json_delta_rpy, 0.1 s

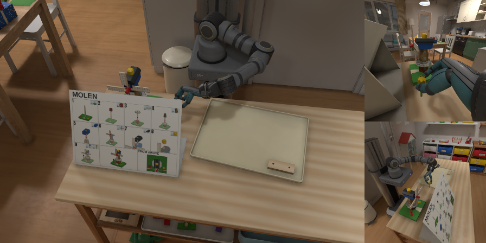R 491 -88 143, 45 -55 -70, -67 -73 14, 8, tips 13 24 104, 13 52 105, 6 38 53. Base. Camera 1363 127 1055, -65 -15 -75, -17 98 -5

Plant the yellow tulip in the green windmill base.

{"arm": {"position": {"x": -5.8, "y": -16.5, "z": -3.3}, "rotation": {"roll": -0.1, "pitch": 0.0, "yaw": -4.0}, "grip": 0.00}}
